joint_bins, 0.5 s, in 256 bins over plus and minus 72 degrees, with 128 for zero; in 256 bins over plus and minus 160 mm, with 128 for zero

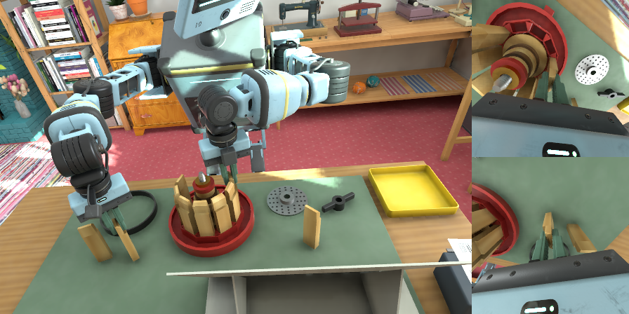R joints 131 13 -102 39 -75 93 -11, 684 -188 131, 0 0 -100, 60 -80 0, 10. L joints 128 18 -87 80 -82 97 -97, 554 66 146, 0 0 -100, -34 94 0, 10. Torso joints 376. Base. Camera 1116 170 644, -79 -11 -60, -6 99 -12

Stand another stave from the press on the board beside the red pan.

127 128 128 129 128 127 128 71 128 128 128 128 128 128 128 0 128 128 128 128
